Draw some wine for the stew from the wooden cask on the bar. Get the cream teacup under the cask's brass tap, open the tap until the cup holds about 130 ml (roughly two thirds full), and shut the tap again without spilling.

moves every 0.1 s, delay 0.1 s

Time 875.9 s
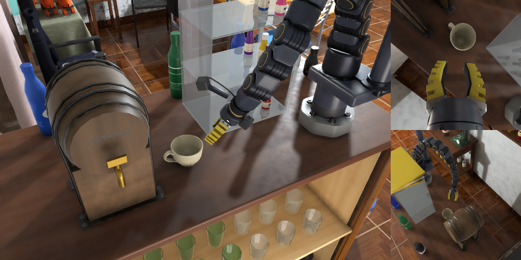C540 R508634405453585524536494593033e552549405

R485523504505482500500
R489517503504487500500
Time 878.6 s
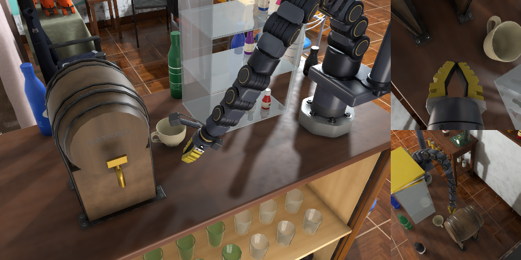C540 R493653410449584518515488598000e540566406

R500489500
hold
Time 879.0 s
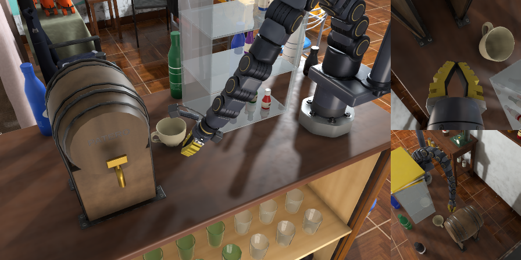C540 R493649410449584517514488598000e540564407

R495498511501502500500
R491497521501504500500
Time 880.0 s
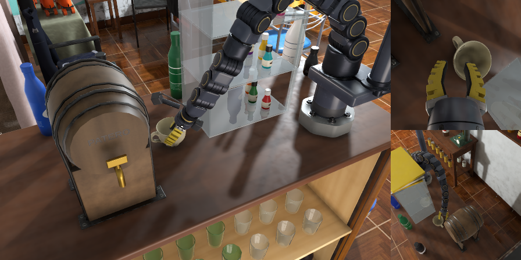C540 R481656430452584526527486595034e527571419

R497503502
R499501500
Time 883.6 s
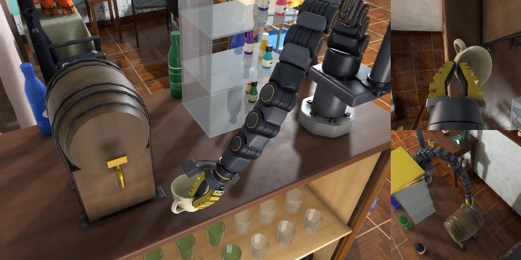C540 R496651366447584493465486593000e543571390

R454500481500494501500
R454500485500495501500
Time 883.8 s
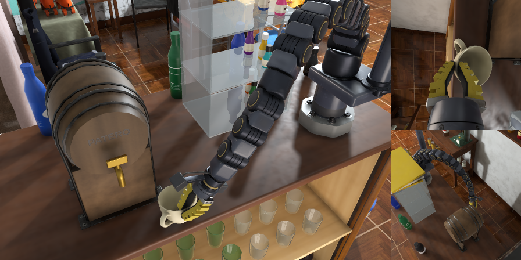C540 R487651361447584490459486590000e538577390

R460501485500495500500
R468506486500496500500
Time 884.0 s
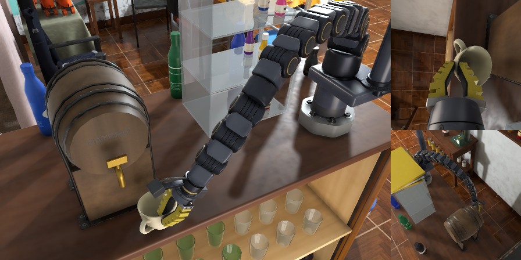C540 R477651358447584488456485589000e533583390

R476511489500497500500
R486512494
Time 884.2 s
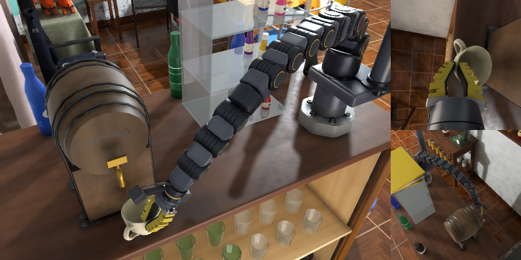C540 R471653355448584487454485587000e529591390

R494512498
R498509499499500500500
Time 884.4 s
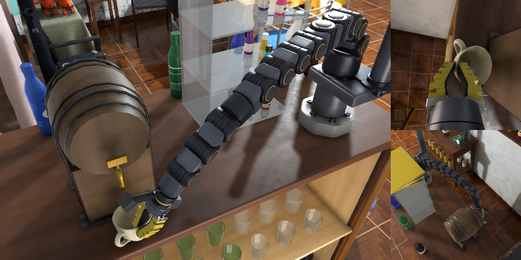C540 R469656354448584486453485587000e528595390

R498506501
R499503501
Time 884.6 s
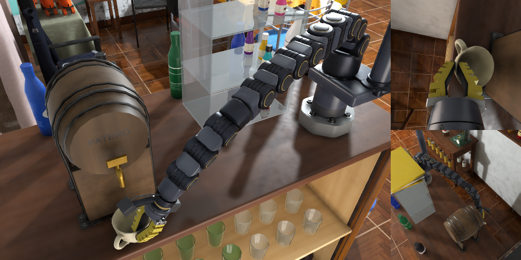C540 R468657354448584485453486587000e528597390

hold
hold
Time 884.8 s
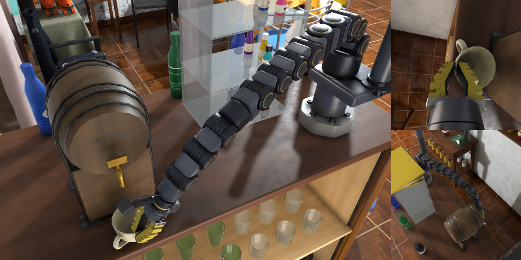C540 R468658354448584485453486587000e528597391

R500501500500500500526
hold
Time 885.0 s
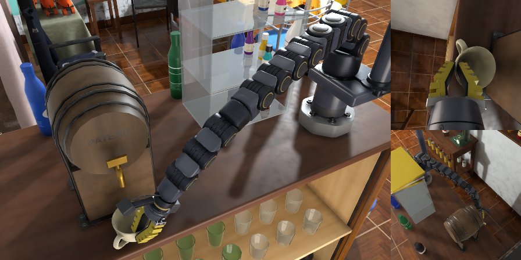C540 R468658354448584485453486587000e528597391

hold
hold
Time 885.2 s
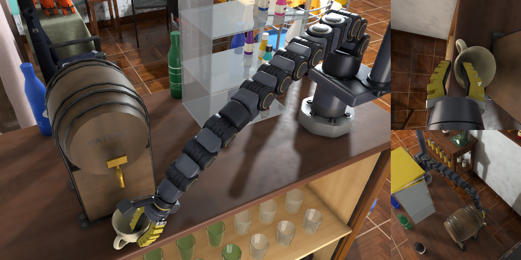C540 R468658354448584485453486587031e528597391

hold
hold
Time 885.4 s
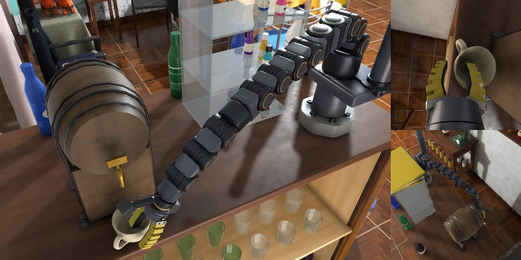C540 R468658354448584485453486587034e528597391

R504490500
R508479500500501501500
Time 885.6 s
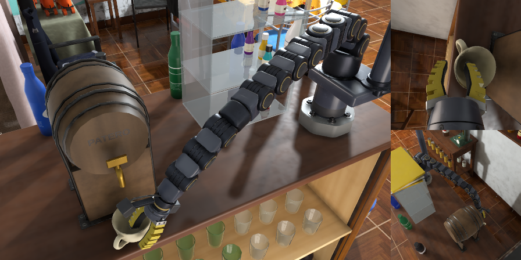C540 R468658354448584486453486587034e528595390

R508470496498504503500
R505467491496507505500
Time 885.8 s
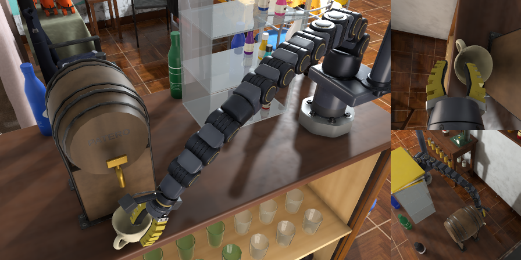C540 R470654354447584486453486587034e529591390

R502470487495509507500
R498473485494511509500
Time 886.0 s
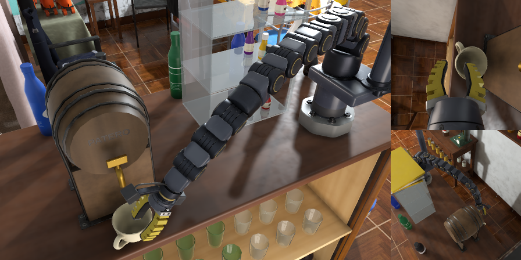C540 R471645351442580486460487591034e534584387

R499472487494513510500
R502468490494513510500
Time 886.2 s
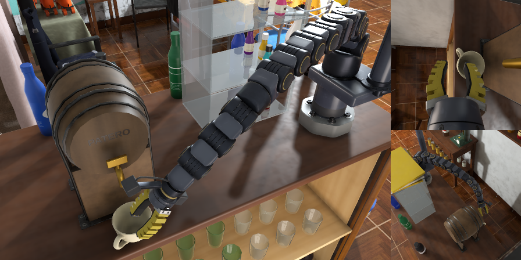C540 R470639348435575488469489594034e537583384

R502463496493513511500
R502464501493512511500
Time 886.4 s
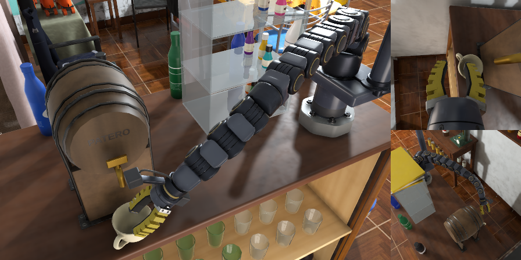C540 R471631346429569491479491597034e541580382

R500468506494511509500
R498471509495510508500
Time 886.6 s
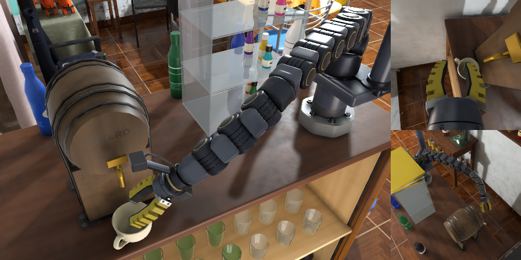C540 R471624347423563494489495599034e544576381

R498478509496509506500
R499486507497506504500
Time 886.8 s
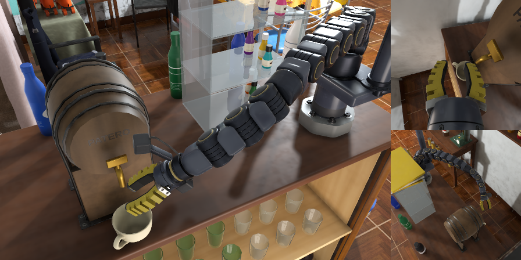C540 R471618349419558498496498600034e546574381

R499493504499503503500
hold
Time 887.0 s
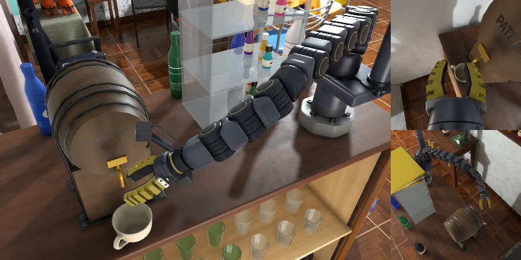C540 R470615350417556500500500600034e547574381

R500500500500500500500
hold
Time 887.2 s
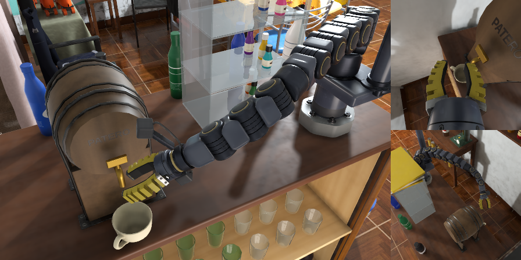C540 R470615350417556500500500600034e547574381

R499500501
R497499505
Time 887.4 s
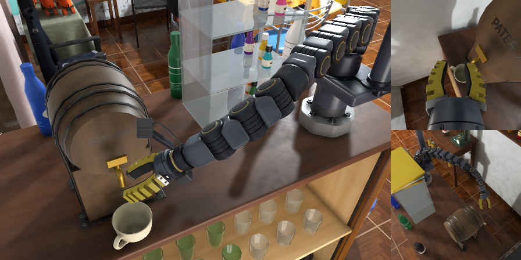C540 R470615350417556500500500600034e547574381

R495499509
R495499510
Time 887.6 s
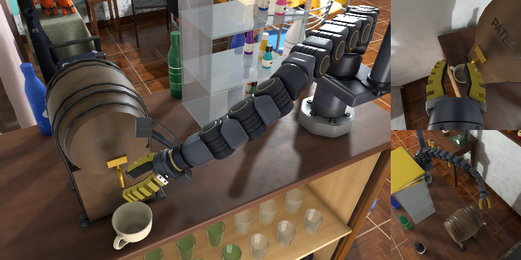C540 R470615351417556500500500600034e547573382

R496498509
R497498508
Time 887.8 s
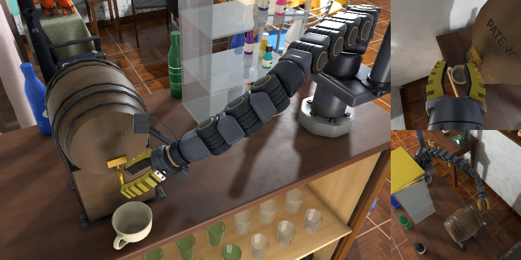C540 R469615354417556500500500600034e546572384

R497500508
R497501506
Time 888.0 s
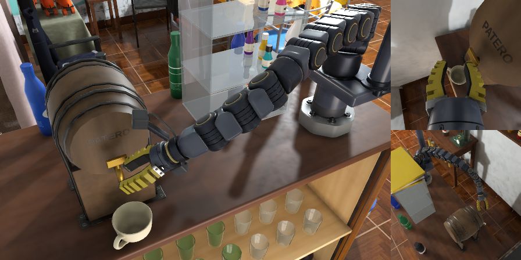C540 R468614356417556500500500600033e545571385

R497501505
R497501504
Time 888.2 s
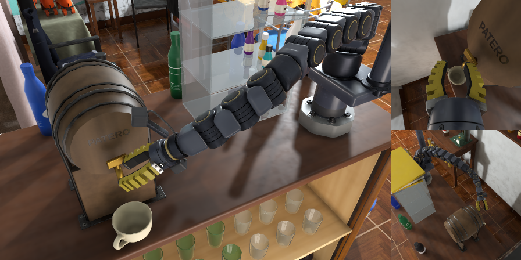C540 R468614357417556500500500600034e545571386

R497500503e500503501
R497500503
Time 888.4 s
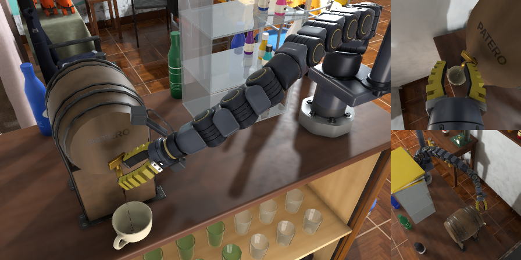C540 R467614357417556500500500600034e545571386

R497501503
hold
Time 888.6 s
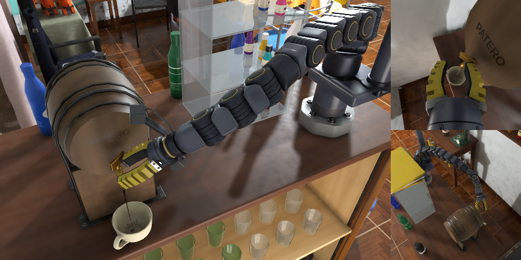C540 R467614358417556500500500600034e545571386

hold
R499500500
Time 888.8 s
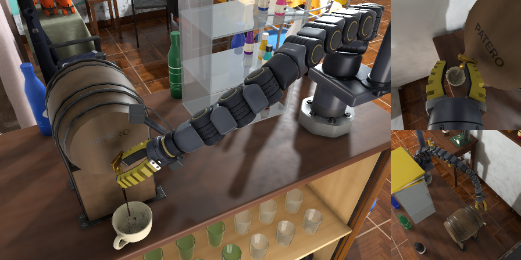C540 R467614358417556500500500600034e545571386

hold
hold
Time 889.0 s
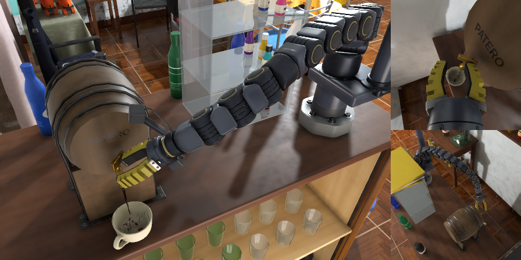C540 R467614358417556500500500600034e545571386

hold
hold
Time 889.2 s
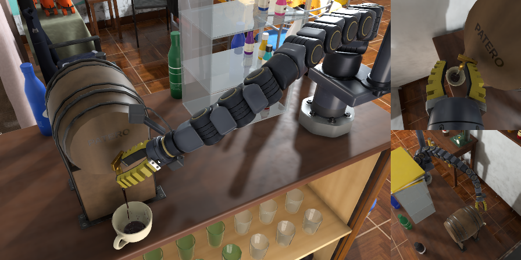C540 R467614358417556500500500600034e545571386

hold
R503501498
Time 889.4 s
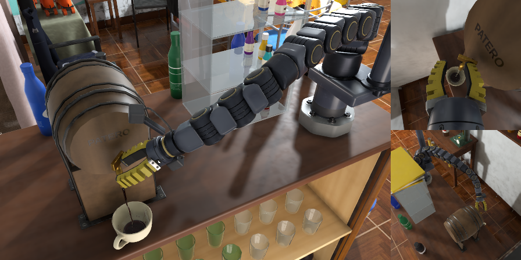C540 R467614358417556500500500600034e545571386

R506501496
R505500492
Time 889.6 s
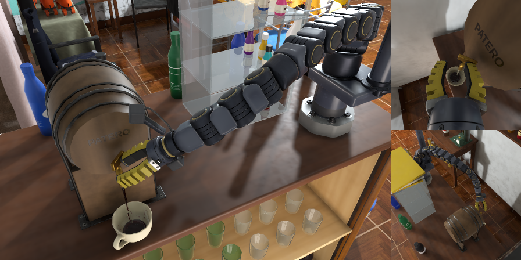C540 R467615358417556500500500600034e545571386

R501500489
R498500488
